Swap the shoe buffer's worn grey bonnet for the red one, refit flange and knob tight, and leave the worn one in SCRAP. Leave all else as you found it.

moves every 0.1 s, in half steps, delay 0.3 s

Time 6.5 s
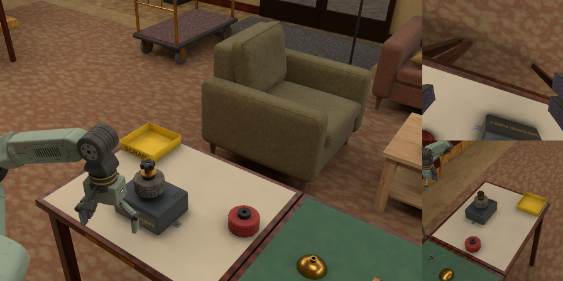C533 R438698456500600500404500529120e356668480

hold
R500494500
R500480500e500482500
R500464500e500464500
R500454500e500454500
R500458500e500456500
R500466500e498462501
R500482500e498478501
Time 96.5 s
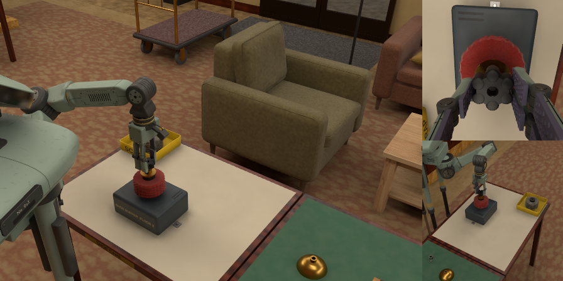C533 R450708538500600500436500423043e366672560

R500502500500616500500e500500500
R500502500500612500500e496496498
R500502500500614500500e501504502
R500502500500614500500e501504502
R500502500500612500500e499496498
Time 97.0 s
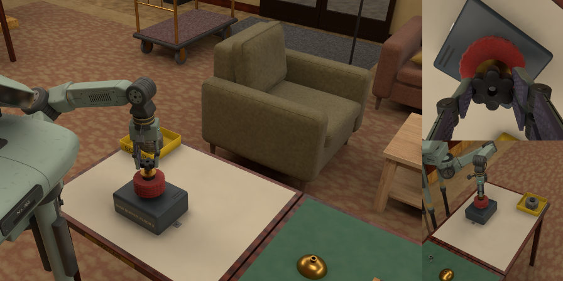C533 R450708538500600500401500515043e366672561

R500502500500612500500e501504502
R500502500500612500500e504510505
R500502500500604500500e505514506
R500502500500568500500
hold
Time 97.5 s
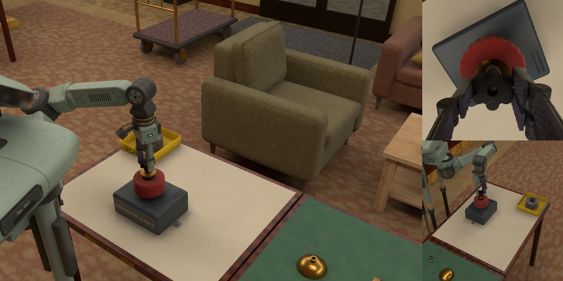C533 R450708538500600500463500593043e366673561

R500502500500504500500
hold
hold
R500502500500500500514
hold
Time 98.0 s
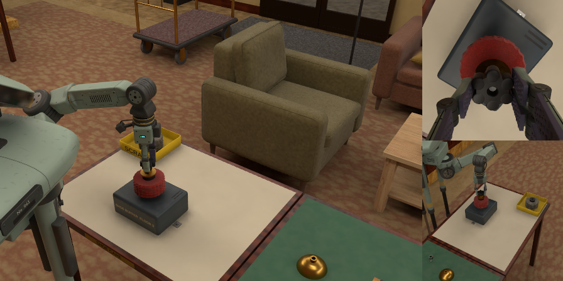C533 R450708538500600500502500600043e367675562

hold
R500500500500498500500
R500500500500492500500
R500500500500454500500
R500498500500414500500e480452478
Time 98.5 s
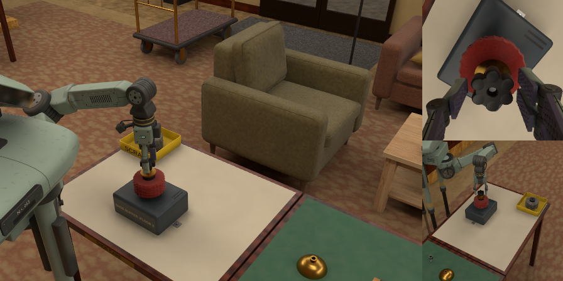C533 R450709538500600500502500600058e367675562

R498498501500394500500
R500498500500392500500
R500498500500390500500e489470483
R500498500500392500500e499498498
R500498500500392500500e502510506
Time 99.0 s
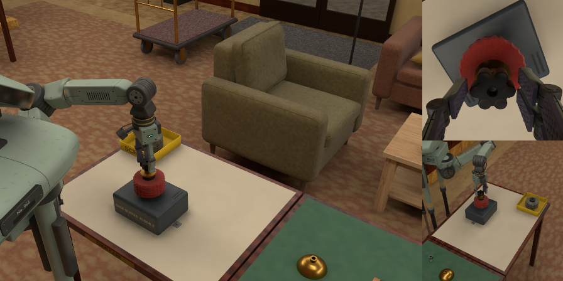C533 R450709538500600500444500583058e364667558

R500498500500390500500e497498500
R500500500500390500500e496496498
R500500500500392500500e498502501
R500500500500392500500e500504503
R501500502502390499500e498502501
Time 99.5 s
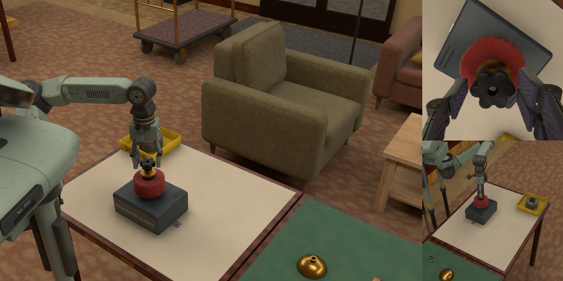C533 R450708538500600500400500496058e363663556

R500500500502390499500e499500498
R500500500500392500500e499498498
R500500500500392500500e500498500
R500500500500390500500e501506504
R500500500500390500500e499498498
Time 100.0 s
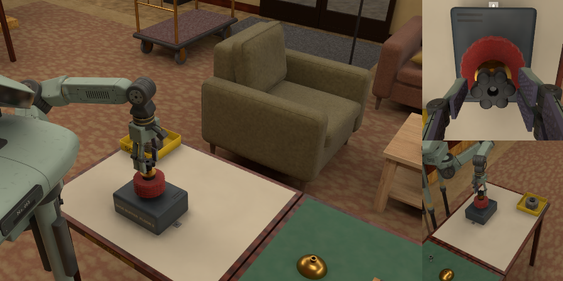C533 R450708538500600500450500414058e363663556

R500500500500392500500e498494497
R500500500500390500500e498502501
R500500500500392500500e499510506
R500500500500390500500e499498498
R500500500500392500500e498496497
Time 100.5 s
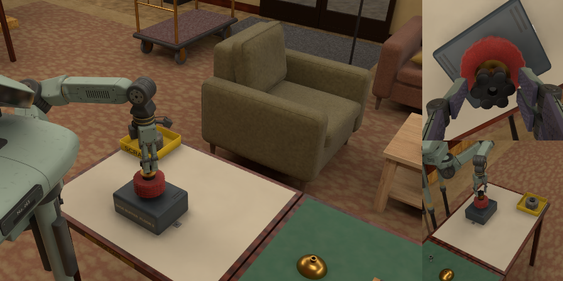C533 R450708538500600500545500411058e363663556

R500500500500390500500e498502501
R500500500500390500500e500504503
R500500500500388500500e500500500
R500500500500398500500e498494497
R500500500500434500500e499496498
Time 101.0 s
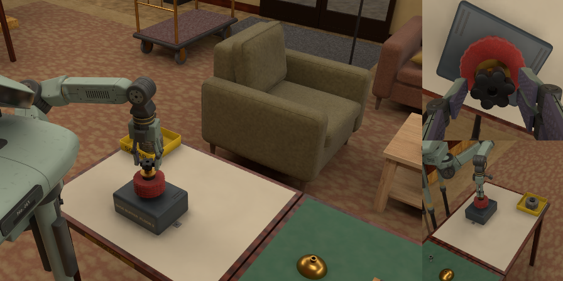C533 R450708538500600500598500480058e363663556

hold
hold
hold
R500500500500500500460
R500500500500500500460
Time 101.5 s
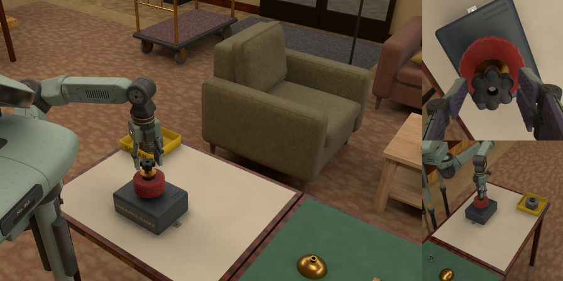C533 R450708538500600500587500548057e363663556

R500500500500500500460
R500500500500500500460
R500500500500500500460
R500500500500500500490
R500500500500500500490
R500500500500500500490
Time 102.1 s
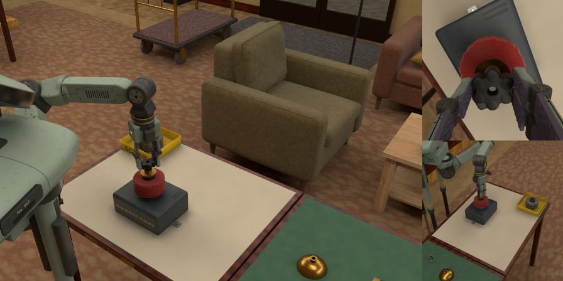C533 R450708538500600500587500548044e363663556

R500500500500524500500
R500500500500566500500
R500500500500598500500
R500500500500610500500
R500500500500608500500e511530514
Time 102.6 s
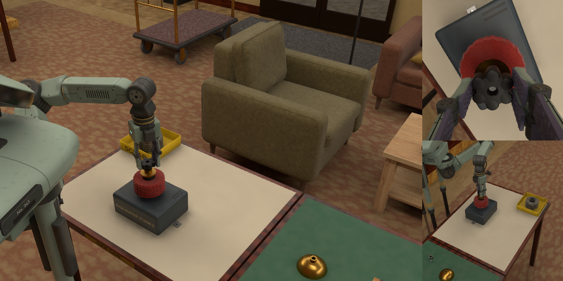C533 R450708538500600500588500547044e363664556

R500500500500608500500e501504502
R500500500500610500500e498494497
R500500500500612500500e500500500
R500500500500610500500e500500500
R500500500500608500500e499496498
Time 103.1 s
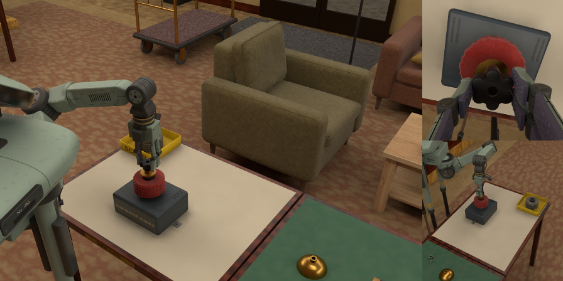C533 R450708538500600500588500452044e366672561

R500500500500610500500e500500500
R500500500500608500500e500500500
R500500500500612500500e499498498
R500500500500610500500e500500500
R500500500500608500500e500500500
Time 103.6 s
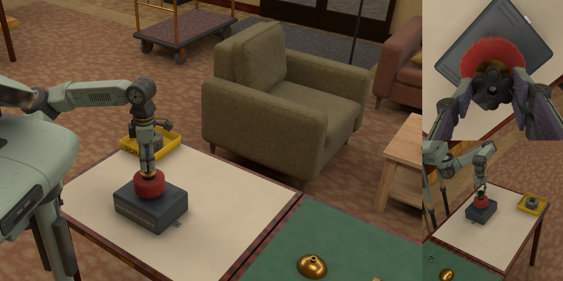C533 R450708538500600500516500401044e366672561

R500500500500608500500e502506503
R500500500500610500500e501504502
R500500500500612500500e498494497
R500500500500608500500e500500500
R500500500500612500500e501502502
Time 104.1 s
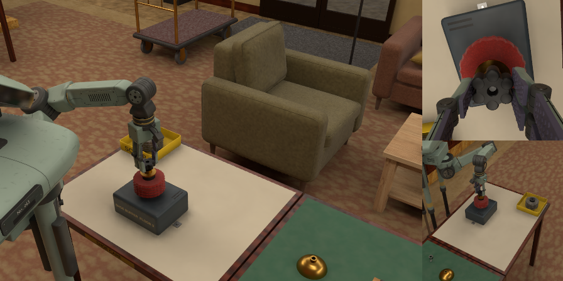C533 R450708538500600500419500442044e366672561

R501500502500610500500e499496498
R500500500500608500500e500500500
R500500500500608500500e500500500
R500500500500608500500e503502500
R500500500500610500500e504506502
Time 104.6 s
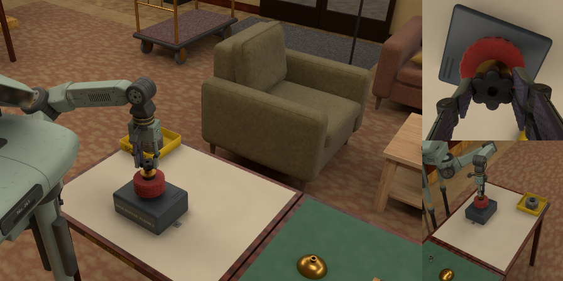C533 R450708538500600500408500539044e366672561

R501500502500610500500
R500500500500584500500
R500500500500544500500
hold
hold
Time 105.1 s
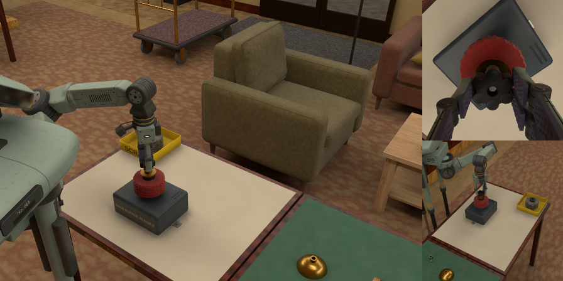C533 R450708538500600500483500598044e367675562

R500500500500500500514
hold
hold
hold
R500500500500492500500
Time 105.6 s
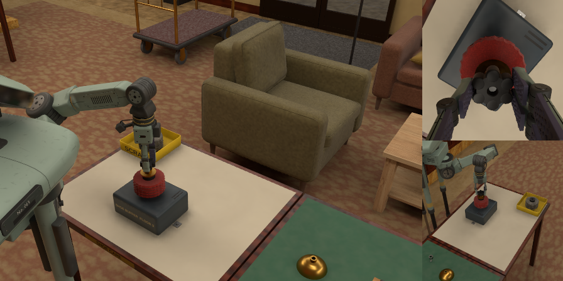C533 R450708538500600500502500600044e369678563

R500500500500454500500e486470488
R500500500500414500500
R500498500500394500500
R500500500500390500500
R500500500500390500500
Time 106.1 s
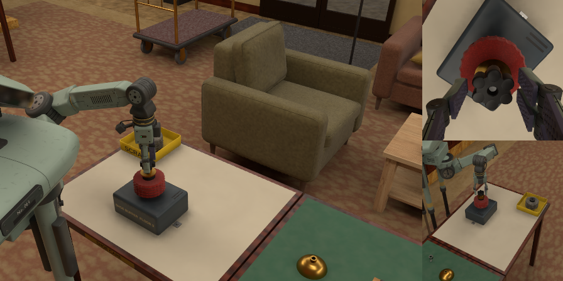C533 R450709538500600500489500599058e367676562

R500500500500390500500e489470483
R500500500500390500500e499498498
R501500502500390500500e502510506
R501500502500392500500e496496498
R500500500500390500500e496498498
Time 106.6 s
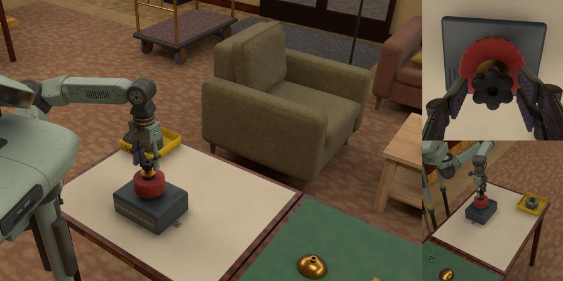C533 R450708537500600500411500546058e363663556

R499500498500392500500e498504501
R500500500500392500500e500504503
R500500500500390500500e498500501
R500500500502390499500e500500500
R500500500500390500500e499498498
